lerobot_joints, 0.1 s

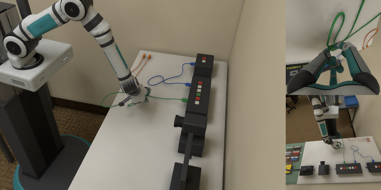R joints -10 51 106 -111 -38 38, 547 231 55, 1 58 -81, 1 81 58, 48, tips 0 28 100, 16 -5 148, 20 28 147, -20 28 147, -18 -6 149. Torso joints 757. Base. Camera 950 -763 1012, -28 70 -66, 93 37 0
{"j1.pos": -9.8, "j2.pos": 50.7, "j3.pos": 106.4, "j4.pos": -110.8, "j5.pos": -37.9, "j6.pos": 38.2, "grip.pos": 31, "thumb_x.pos": 0.0, "thumb_y.pos": 28.0, "thumb_z.pos": 100.3, "index_x.pos": 16.1, "index_y.pos": -5.2, "index_z.pos": 148.2, "middle_x.pos": 20.1, "middle_y.pos": 27.7, "middle_z.pos": 146.7, "ring_x.pos": -20.3, "ring_y.pos": 27.8, "ring_z.pos": 146.6, "little_x.pos": -17.5, "little_y.pos": -6.2, "little_z.pos": 149.0, "t1.pos": 757.3, "forward.pos": 0.0, "left.pos": 0.0, "turn_left.pos": 0.0}

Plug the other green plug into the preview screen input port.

{"j1.pos": -13.7, "j2.pos": 50.8, "j3.pos": 107.3, "j4.pos": -107.2, "j5.pos": -36.9, "j6.pos": 37.3, "grip.pos": 31, "thumb_x.pos": 0.0, "thumb_y.pos": 27.5, "thumb_z.pos": 100.0, "index_x.pos": 11.2, "index_y.pos": -4.7, "index_z.pos": 146.1, "middle_x.pos": 20.1, "middle_y.pos": 27.8, "middle_z.pos": 146.7, "ring_x.pos": -20.2, "ring_y.pos": 27.3, "ring_z.pos": 146.0, "little_x.pos": -13.1, "little_y.pos": -6.0, "little_z.pos": 147.3, "t1.pos": 757.3, "forward.pos": 0.0, "left.pos": 0.0, "turn_left.pos": 0.0}
